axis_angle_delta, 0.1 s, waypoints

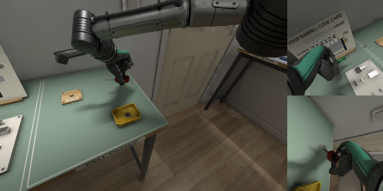R 578 -52 934, -6 -40 -92, 98 -17 1, 20, tips 17 22 107, 17 69 108, 6 44 65, -10 42 58, -21 41 52. L 501 441 971, 4 -29 -96, -98 -17 1, 2, tips 18 -33 107, 19 -57 108, 7 -44 68, -10 -41 61, -20 -38 55. Base. Head -14 27. Camera 202 -22 1188, 71 -21 -67, -23 -97 6

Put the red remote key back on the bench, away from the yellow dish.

right position: 0.0 0.0 -0.1; gripper: 0.5; thumb: 0.0 0.4 -0.1; index: 0.1 -0.5 -0.2; middle: 0.0 0.0 0.0; ring: 0.1 0.0 0.0; little: 0.1 0.0 0.0
left position: 0.0 -0.1 0.0; rotation: -0.19 -0.78 -0.59 0.4; gripper: 0.1; thumb: 0.1 -0.9 -0.5; index: 0.1 0.9 -0.5; middle: 0.0 0.0 0.1; ring: 0.0 0.0 0.0; little: 0.1 0.0 0.0
base: 0.0 0.0 1.4
head: 0.5 -0.1
